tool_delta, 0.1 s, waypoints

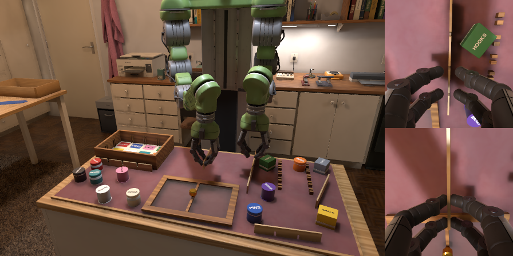R 28 472 797, -2 100 1, 96 2 -28, 0, tips 18 -7 146, 18 8 146, -18 7 146, -18 -7 146. L 196 455 810, 0 100 0, 95 0 -33, 15, tips 18 16 147, 18 -15 147, -18 -15 147, -18 15 147. Base. Camera 1374, -1 40 92, 100 3 0

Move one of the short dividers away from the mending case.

R505524519500500500500t500514493i500480490m500480489r500520489 L500499499500500500501t500500500i500500500m500500500r500500500 B500500500
